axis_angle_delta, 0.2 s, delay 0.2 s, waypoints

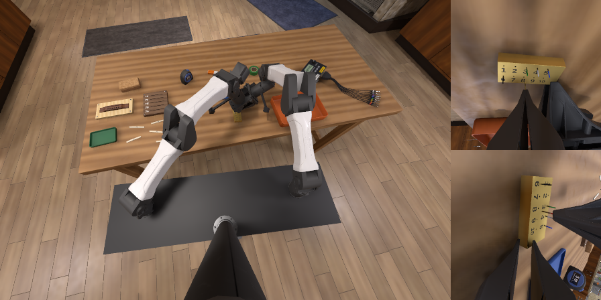R 515 -149 17, -3 78 -63, 3 63 78, 15. L 472 -128 46, 14 -49 -86, 97 26 1, 0. Camera 10 -7 681, 38 -4 -93, -12 -99 0

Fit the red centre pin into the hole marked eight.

right position: -0.1 0.0 0.0; rotation: -0.84 -0.54 -0.02 0.1; gripper: 1.5
left position: -0.2 0.2 -0.6; rotation: 0.11 0.60 0.79 0.4
